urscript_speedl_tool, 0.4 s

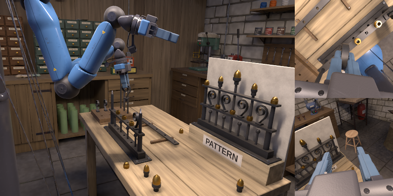R 95 -3 822, 95 29 -11, -12 0 -99, 54. L -111 258 1251, 21 97 -9, -41 1 -91, 14. Base. Camera 573, 1 25 97, 100 -3 0

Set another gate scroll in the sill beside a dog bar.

speedl(in_tool([0.000, 0.000, 0.000, 0.00, 0.00, 0.00]), a=5) # right
rq_move(109) # right
speedl(in_tool([0.099, 0.159, 0.111, -0.25, -0.12, 1.19]), a=5) # left
rq_move(255) # left
set_base([0.000, 0.000, 0.000])
